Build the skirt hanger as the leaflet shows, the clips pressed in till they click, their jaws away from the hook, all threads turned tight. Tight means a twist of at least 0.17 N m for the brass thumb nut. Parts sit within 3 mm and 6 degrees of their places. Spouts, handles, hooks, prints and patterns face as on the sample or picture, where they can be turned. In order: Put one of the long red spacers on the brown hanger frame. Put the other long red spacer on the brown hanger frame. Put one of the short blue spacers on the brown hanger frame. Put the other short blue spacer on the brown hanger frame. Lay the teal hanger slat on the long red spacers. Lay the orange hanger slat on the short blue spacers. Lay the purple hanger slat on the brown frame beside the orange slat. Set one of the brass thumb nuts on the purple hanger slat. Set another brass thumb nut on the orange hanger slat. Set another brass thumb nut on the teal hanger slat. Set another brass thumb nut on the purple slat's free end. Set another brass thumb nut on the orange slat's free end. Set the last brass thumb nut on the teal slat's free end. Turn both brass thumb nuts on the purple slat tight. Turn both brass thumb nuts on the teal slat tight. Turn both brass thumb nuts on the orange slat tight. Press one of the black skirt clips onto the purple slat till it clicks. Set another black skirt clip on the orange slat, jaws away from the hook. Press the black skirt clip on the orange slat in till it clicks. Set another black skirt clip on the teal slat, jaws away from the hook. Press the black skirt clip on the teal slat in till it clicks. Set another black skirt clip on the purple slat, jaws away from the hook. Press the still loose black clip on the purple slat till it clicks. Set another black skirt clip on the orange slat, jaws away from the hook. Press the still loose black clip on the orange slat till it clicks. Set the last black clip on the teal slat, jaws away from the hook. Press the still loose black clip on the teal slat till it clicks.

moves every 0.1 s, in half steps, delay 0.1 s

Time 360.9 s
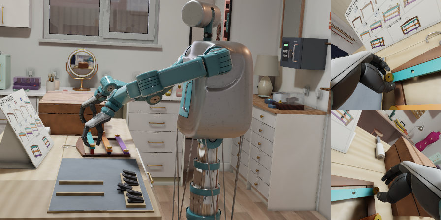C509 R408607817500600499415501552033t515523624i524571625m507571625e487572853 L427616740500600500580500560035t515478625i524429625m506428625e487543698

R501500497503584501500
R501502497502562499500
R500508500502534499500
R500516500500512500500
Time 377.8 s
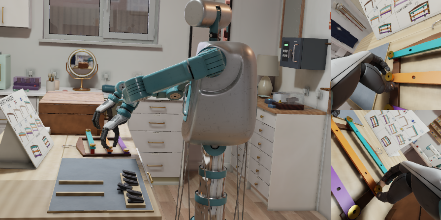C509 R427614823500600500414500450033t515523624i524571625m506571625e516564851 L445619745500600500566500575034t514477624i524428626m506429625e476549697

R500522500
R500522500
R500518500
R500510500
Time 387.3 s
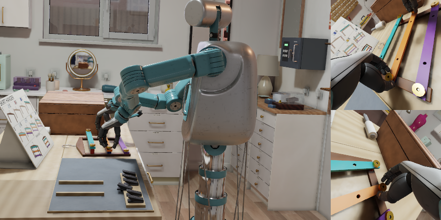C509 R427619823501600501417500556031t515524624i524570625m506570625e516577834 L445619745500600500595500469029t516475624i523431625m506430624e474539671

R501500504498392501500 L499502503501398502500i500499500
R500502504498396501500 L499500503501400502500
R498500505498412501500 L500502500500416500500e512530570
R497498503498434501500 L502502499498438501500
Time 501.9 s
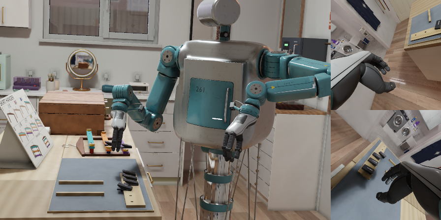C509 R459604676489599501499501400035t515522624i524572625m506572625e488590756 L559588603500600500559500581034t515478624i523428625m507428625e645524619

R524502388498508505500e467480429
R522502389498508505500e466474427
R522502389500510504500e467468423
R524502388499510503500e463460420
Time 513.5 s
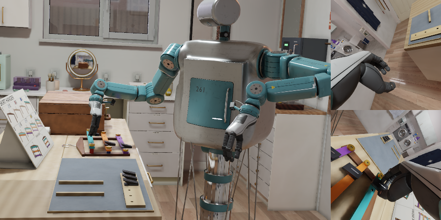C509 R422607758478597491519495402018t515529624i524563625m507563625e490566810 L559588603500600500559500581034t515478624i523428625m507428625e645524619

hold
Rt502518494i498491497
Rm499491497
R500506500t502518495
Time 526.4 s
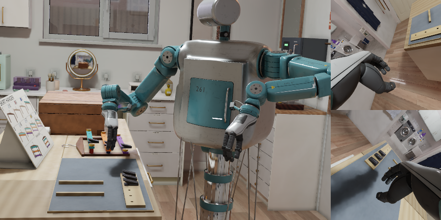C509 R452606687489599498517500402035t515522624i524572625m506572625e469576779 L559588603500600500559500581034t515478624i523428625m507428625e645524619

R547498397 L500500500
R547500397498500505500
R544498396498500505500
R545500398498500505500
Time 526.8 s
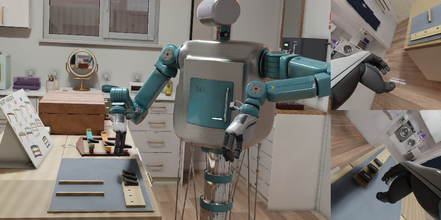C509 R461606665486599497517500402035t515522624i524572625m506572625e471582758 L559588603500600500559500581034t515478624i523428625m507428625e645524619

R545500398500500504500
R544500400498500505500
R540498412
R533502428499500503500
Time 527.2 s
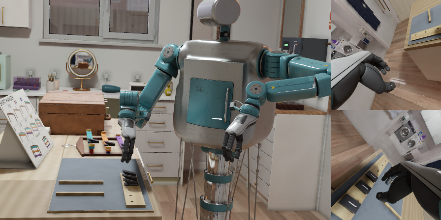C509 R469605647483599497517500401035t515522624i524572625m506572625e475582738 L559588603500600500559500581034t515478624i523428625m507428625e645524619

R523516448499500503500e503488463
R514528469e498492484
R504530488
R502524495
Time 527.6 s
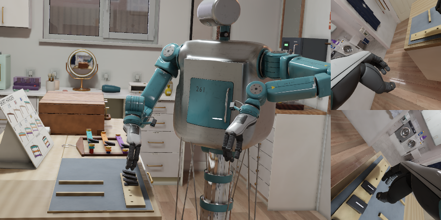C509 R475609635482598497517500401035t515522624i524572625m506572625e477580728 L559588603500600500559500581034t515478624i523428625m507428625e645524619

hold
R500504500
hold
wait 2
R500508500500502500500
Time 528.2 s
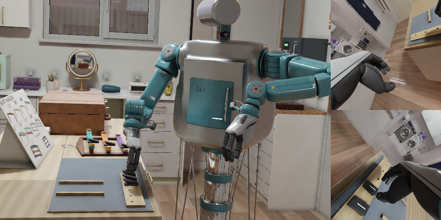C509 R475611634482598496517500401035t515522624i524572625m506572625e478581729 L559588603500600500559500581034t515478624i523428625m507428625e645524619

R500518500
R503528501500504500500e495502508
R503536501e488498509
R500536500e492498507
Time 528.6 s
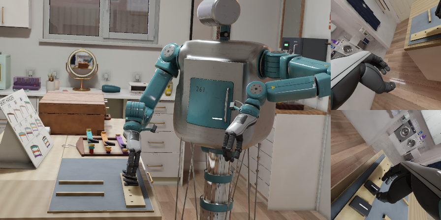C509 R475615634482598497516500401035t515522624i524572625m506572625e478581730 L559588603500600500559500581034t515478624i523428625m507428625e645524619

R500530500500502500500
R500524500
R500518500
R500510500
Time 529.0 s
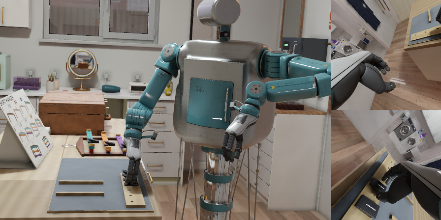C509 R475621634481598497514500401035t515522624i524572625m506572625e477581731 L559588603500600500559500581034t515478624i523428625m507428625e645524619

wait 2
R500500500
hold
Rt500506500i500495500m500495500
Ri500490500m500490500
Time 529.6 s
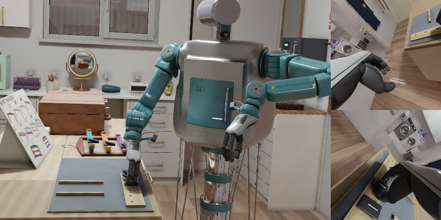C509 R475623634481598497514500401035t515522624i524572625m506572625e478581731 L559588603500600500559500581034t515478624i523428625m507428625e645524619

Ri500495500m500495500
Rt500505500i500495500m500495500
Rt500501500i500499500m500499500
Rt501505498i499497499m500497499
Rt501511497i499495498m500495498
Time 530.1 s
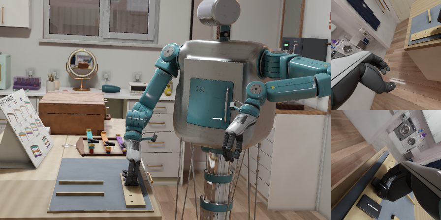C509 R475623634481598497514500401022t515528625i524564626m507565626e478581731 L559588603500600500559500581034t515478624i523428625m507428625e645524619

Rt501514496i499493498m499493497
R500498500
R500492500
R500484500i499493498
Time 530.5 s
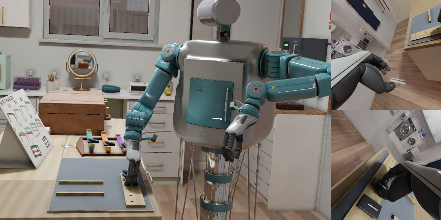C509 R475622634481598497514500401019t515529624i524564625m506564625e478581731 L559588603500600500559500581034t515478624i523428625m507428625e645524619

R500474500
R500468500
R500464500
R500470500
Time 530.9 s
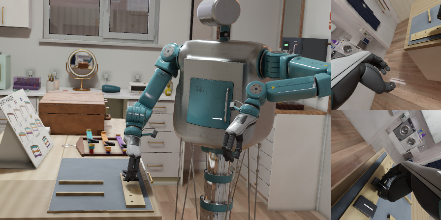C509 R475619634481598497514500401019t515529624i524563625m506564625e477581730 L559588603500600500559500581034t515478624i523428625m507428625e645524619

R500478500
R500488500
hold
hold
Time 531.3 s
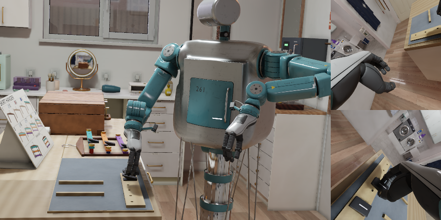C509 R475613634481598497514500401019t515529624i524563625m506564625e476580729 L559588603500600500559500581034t515478624i523428625m507428625e645524619

hold
R500490500
R499480503
R497468510
R496464523
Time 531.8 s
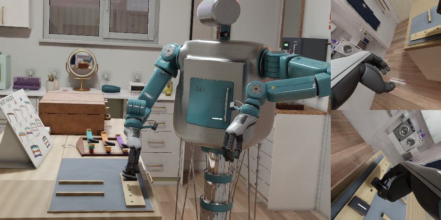C509 R475611635481598497514500401019t515529624i524563625m506564625e475579729 L559588603500600500559500581034t515478624i523428625m507428625e645524619

R495472544
R491488567500498500500
R487498590
R484500606
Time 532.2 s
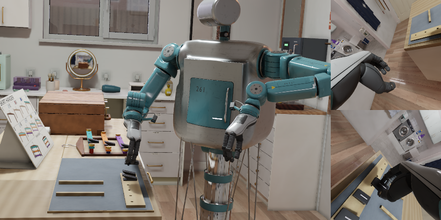C509 R474605643481598497515499401019t515529624i524563625m506564625e472580736 L559588603500600500559500581034t515478624i523428625m507428625e645524619

R485500614
R485502614500500500500
R483502615
R482502616500498500500
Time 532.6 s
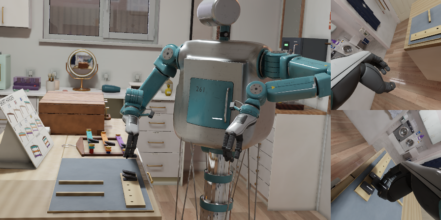C509 R470605666481598496515499401019t515529624i524563625m506564625e468580759 L559588603500600500559500581034t515478624i523428625m507428625e645524619

R483502615
R483502615
R484502611e500420624
R486502606e507410615
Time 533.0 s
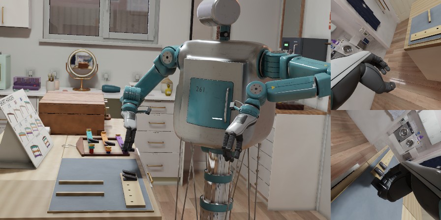C509 R467606690481598495516498401019t515529624i524563625m506564625e465569787 L559588603500600500559500581034t515478624i523428625m507428625e645524619

R487502603e530422604
R489502600502498499500e564448596
R486502606t500513496m500494498e587456589
R485502613500500500500e602452584
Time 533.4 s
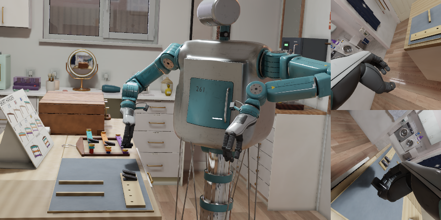C509 R464605711482598495517498401019t515529624i524563625m506564625e472554809 L559588603500600500559500581034t515478624i523428625m507428625e645524619

R482502616e615462568
R480502618503500501500e625480549
R482502618e626496529
R482504618e623510514
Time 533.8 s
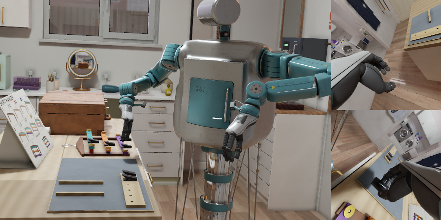C509 R461605735482598494517497402019t514529624i524563625m506564625e495546823 L559588603500600500559500581034t515478624i523428625m507428625e645524619

R484504617500498500500e609524495
R484502617e592534483
R484502617e569540474
R485504614e548544469
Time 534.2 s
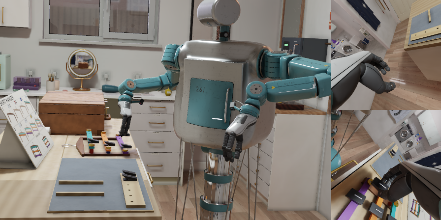C509 R457605759481598494518497402019t514529624i524563625m506564625e517550823 L559588603500600500559500581034t515478624i523428625m507428625e645524619

R485504614e527546469
R485504614e508546469
R485506614501498497500e491532482
R485506614
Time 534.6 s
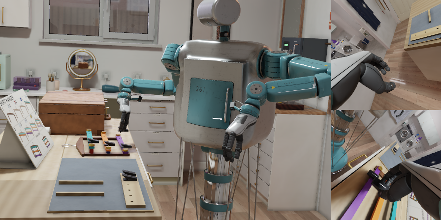C509 R454605783481598493518497402019t514529624i524563625m506564625e524558817 L559588603500600500559500581034t515478624i523428625m507428625e645524619

R486504606
R488504592
R490514570500500500500
R494528547
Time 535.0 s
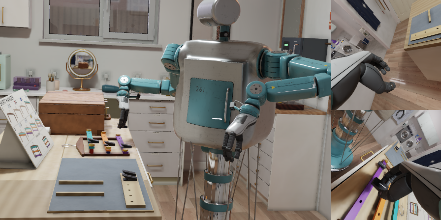C509 R451606803481598493519497402019t514529624i524563625m506564625e520557819 L559588603500600500559500581034t515478624i523428625m507428625e645524619

R496534525
R499530509
R500520500
R500510500
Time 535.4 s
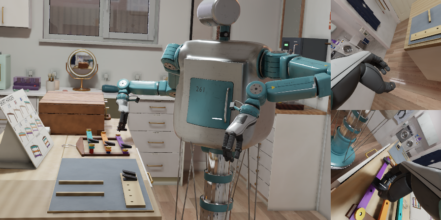C509 R450612812481598493519496402019t514529624i524563625m506564625e517558819 L559588603500600500559500581034t515478624i523428625m507428625e645524619

hold
hold
hold
R500506500
R500514500
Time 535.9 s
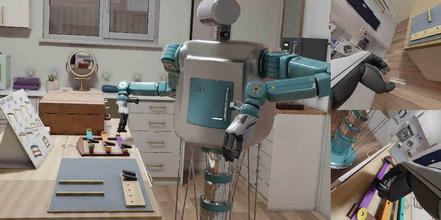C509 R450613812481598493519497402019t514529624i524563625m506564625e516558819 L559588603500600500559500581034t515478624i523428625m507428625e645524619

R500524500497500499500
R500528500
R500524500497502499500
R501518502
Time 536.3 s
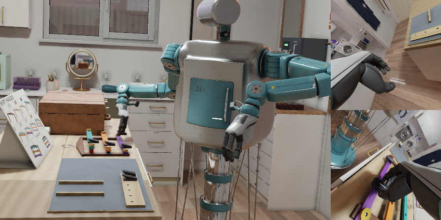C509 R450617812482598492519495402019t514529624i524563625m506564625e515560818 L559588603500600500559500581034t515478624i523428625m507428625e645524619

R501512502t502512497
R500510500
R500510500
R500508500
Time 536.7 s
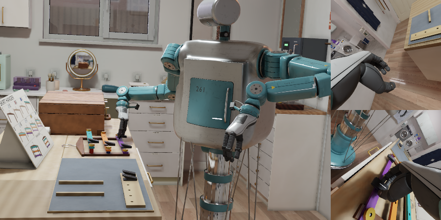C509 R450620812482598491518495402019t515529624i524563625m506564625e515561817 L559588603500600500559500581034t515478624i523428625m507428625e645524619

hold
R500502500
hold
hold
hold
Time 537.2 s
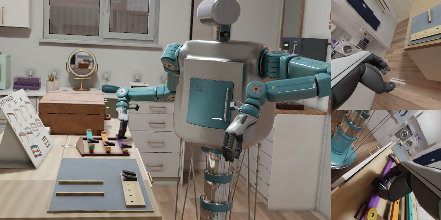C509 R450622812482598491518495402019t515529624i524563625m506564625e514561817 L559588603500600500559500581034t515478624i523428625m507428625e645524619

R502502499t500506499i500496499m500497499
Rt500501500i500499500m500499500
R500502500t500499500i500501500m500501500
R500500500t500499500i500502500m500502500
R500492500t501498500i500503500m500503500
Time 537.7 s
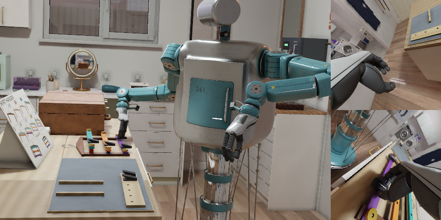C509 R450622812482598491518495402021t514528624i524564625m506564625e515561817 L559588603500600500559500581034t515478624i523428625m507428625e645524619

R500482500t501498500i500503500m500503500
R499474498t501495500i500506500m500506500
R500474496501500497500t500496500
R500482489504498492500
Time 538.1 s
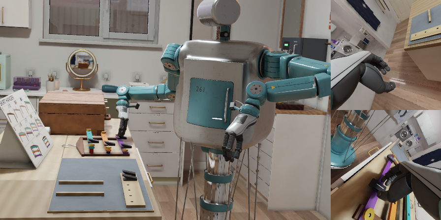C509 R450619812482598492518495402028t515525624i524568625m506568625e515560818 L559588603500600500559500581034t515478624i523428625m507428625e645524619

R500494483507498485500
R500500477509500479500t500499500
R502502476509500479500
R503500480507500485500
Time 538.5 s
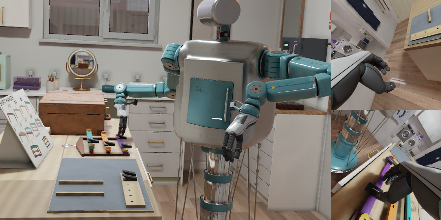C509 R450616810490599495519497402034t515522624i524571625m506572625e513559819 L559588603500600500559500581034t515478624i523428625m507428625e645524619

R501502487505500490500
R500500494
R499500498499500498500
hold
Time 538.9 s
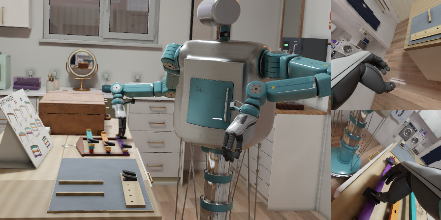C509 R451617806500600500518500402035t515522624i524571625m506572625e511558819 L559588603500600500559500581034t515478624i523428625m507428625e645524619

hold
R500506500
R502514499
R502516499
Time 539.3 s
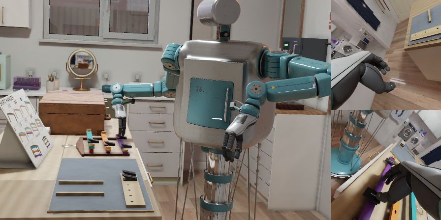C509 R451617806500600499518499402035t515522624i524571625m506572625e511558819 L559588603500600500559500581034t515478624i523428625m507428625e645524619

R500512500
R499516503
R499522503
R499528503
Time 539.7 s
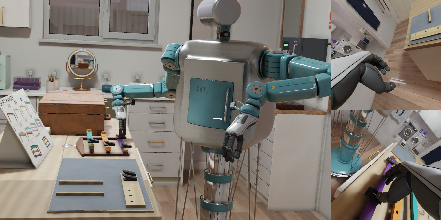C509 R451618806499600500518500402034t515522624i524571625m506572625e511559819 L559588603500600500559500581034t515478624i523428625m507428625e645524619

R499534503
R498538505t500498501
R498544505t500497502
R496502501499500498500t500495503i500502500m500501500
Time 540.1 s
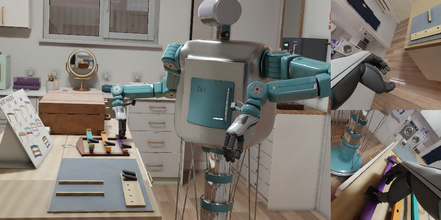C509 R451619807499600501518502402033t515524623i524571625m506572625e510559819 L560588603499600500559500581034t515478624i523428625m507428625e645524619

R494504502499500498500t500493503
Rt501493502m500501500
Rt499495501
hold
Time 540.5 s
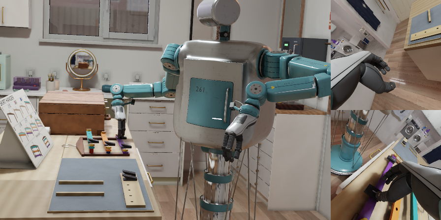C509 R450619807498600503518503402035t517523625i524573625m506573625e511558819 L559588603500600500559500581034t515478624i523428625m507428625e645524619

R499508503t498495500
R499506503
R501504502
R500502500t498494500
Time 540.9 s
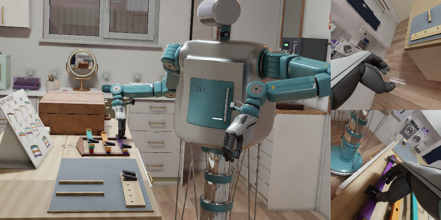C509 R451619807499600502518503402036t516522625i524573625m506573625e511558819 L559588603500600500559500581034t515478624i523428625m507428625e645524619

R500500500
R500506500
R501516497496500500500
R503516497495500498500t499498500
R503506497t499500500
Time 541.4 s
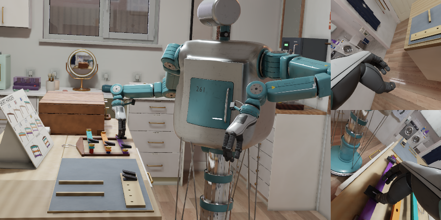C509 R451619807499600501518502402041t515517624i524573625m506573625e511559819 L559588603500600500559500581034t515478624i523428625m507428625e645524619

R499496498
R499486498t501503500
R499484498t501504500
R502490499
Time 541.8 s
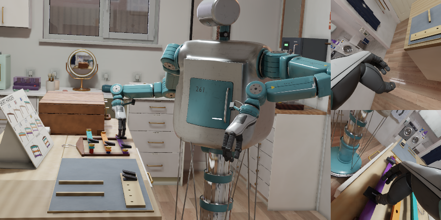C509 R451618806500600500518500402041t514517624i524573625m506573625e511558819 L559588603500600500559500581034t515478624i523428625m507428625e645524619

hold
hold
Rt501501500
hold
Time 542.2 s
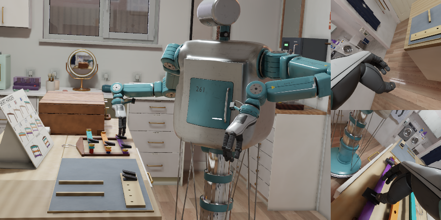C509 R451616806500600500518500402038t515520624i524573625m506573625e511558819 L559588603500600500559500581034t515478624i523428625m507428625e645524619

hold
Rt500502500i500499500m500499500
Rt501508499i500496500m500496499
Rt500503500i500499500m500499500
R500498500t500499500
R500490500i500501500
R500480500t500498500
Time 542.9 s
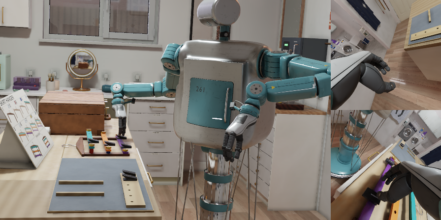C509 R451616806500600500518500402032t515524624i524572625m506571625e511558819 L559588603500600500559500581034t515478624i523428625m507428625e645524619

R500464496
R501452487
R505456468498500501500
R508468448499500503500
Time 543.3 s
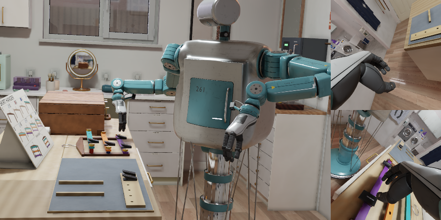C509 R451609805500600500518500402035t515522624i524572625m506572625e512556820 L559588603500600500559500581034t515478624i523428625m507428625e645524619

R510482424
R514494405499500503500
R516500394497500503500
R516500389497500503500
